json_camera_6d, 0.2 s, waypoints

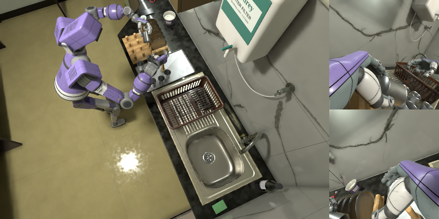R -40 -412 1449, -26 -62 74, 96 -21 16, 68, tips 15 5 124, 24 88 125, 7 88 126, -10 40 66. L -146 -587 1538, 19 97 13, -97 16 18, 41, tips 15 -15 124, 24 -71 125, 7 -71 126, -10 -43 56. Base. Camera 2293, -2 -35 -94
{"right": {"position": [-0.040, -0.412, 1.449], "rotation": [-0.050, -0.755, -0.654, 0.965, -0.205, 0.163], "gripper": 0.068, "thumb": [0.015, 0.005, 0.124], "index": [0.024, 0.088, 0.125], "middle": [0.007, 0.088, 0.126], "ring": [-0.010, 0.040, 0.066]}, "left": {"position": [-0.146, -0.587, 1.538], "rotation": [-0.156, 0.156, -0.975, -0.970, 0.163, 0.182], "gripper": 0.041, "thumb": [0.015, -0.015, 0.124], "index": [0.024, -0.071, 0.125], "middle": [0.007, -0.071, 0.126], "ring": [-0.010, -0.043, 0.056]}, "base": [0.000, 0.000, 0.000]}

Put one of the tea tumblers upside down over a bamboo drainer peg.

{"right": {"position": [-0.039, -0.385, 1.463], "rotation": [-0.096, -0.902, -0.420, 0.979, -0.163, 0.126], "gripper": 0.069, "thumb": [0.015, 0.005, 0.125], "index": [0.024, 0.088, 0.125], "middle": [0.007, 0.089, 0.126], "ring": [-0.010, 0.040, 0.066]}, "left": {"position": [-0.179, -0.615, 1.566], "rotation": [-0.250, 0.396, -0.884, -0.964, -0.013, 0.267], "gripper": 0.027, "thumb": [0.016, -0.027, 0.122], "index": [0.024, -0.065, 0.124], "middle": [0.006, -0.066, 0.123], "ring": [-0.010, -0.042, 0.057]}, "base": [0.001, 0.000, 0.000]}
